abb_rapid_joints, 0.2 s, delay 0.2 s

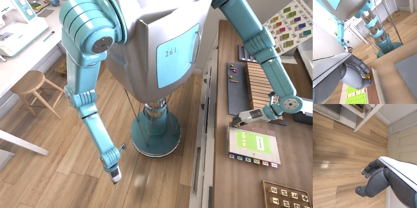R joints -22 18 7 79 2 -48 7, 145 -444 619, -51 -21 -84, 86 -24 -46, 40, tips 15 19 125, 21 74 125, 4 75 126. L joints 54 22 -66 53 92 -83 -109, 441 163 809, 1 1 -100, 63 78 1, 16, tips 16 -31 125, 24 -62 125, 6 -63 125. Torso joints 381. Base. Camera 396 -347 1464, -41 37 -84, 67 74 0
T_ROB_R: MoveAbsJ [-22.5,18.2,6.9,79.3,1.7,-47.6,6.8], vmax, fine, tool0;
T_ROB_R: g_MoveTo 40.0;
T_ROB_R: Set_thumb [14.9,19.4,124.6];
T_ROB_R: Set_index [21.1,74.2,125.3];
T_ROB_R: Set_middle [4.1,74.5,125.6];
T_ROB_L: MoveAbsJ [53.8,22.5,-65.9,52.6,92.3,-82.9,-109.5], vmax, fine, tool0;
T_ROB_L: g_MoveTo 16.2;
T_ROB_L: Set_thumb [16.2,-30.9,124.8];
T_ROB_L: Set_index [24.3,-61.8,125.2];
T_ROB_L: Set_middle [6.1,-62.6,125.2];
Set_torso [381.5];
Set_base [0.0,0.0,0.0];

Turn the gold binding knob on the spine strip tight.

T_ROB_R: g_MoveTo 40.5;
T_ROB_R: Set_thumb [14.9,18.8,124.9];
T_ROB_R: Set_index [21.1,73.9,126.0];
T_ROB_R: Set_middle [4.2,74.7,125.6];
T_ROB_L: MoveAbsJ [41.2,38.5,-60.9,81.1,83.0,-52.4,-57.1], vmax, fine, tool0;
T_ROB_L: g_MoveTo 17.5;
T_ROB_L: Set_thumb [15.2,-29.6,124.8];
T_ROB_L: Set_index [24.3,-62.6,125.3];
T_ROB_L: Set_middle [6.1,-62.8,125.3];
Set_base [0.0,-0.2,0.0];
